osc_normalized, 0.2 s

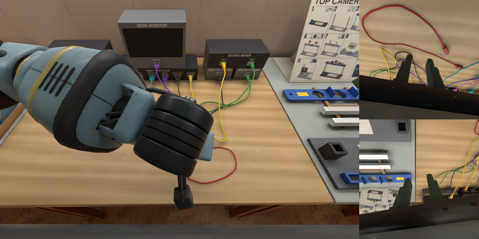R 463 -388 233, 25 7 -97, -26 97 0, 32. L 383 -7 96, 40 -6 -91, 16 99 0, 30. Base. Head 0 53. Camera 210 0 433, 60 0 -80, 0 -100 0

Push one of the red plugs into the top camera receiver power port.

[0.000, 0.000, 0.000, 0.000, 0.000, 0.000, 0.42, 0.061, 0.116, 0.015, -0.003, -0.055, 0.375, 0.46, 0.000, 0.000, 0.000, 0.000, 0.000]
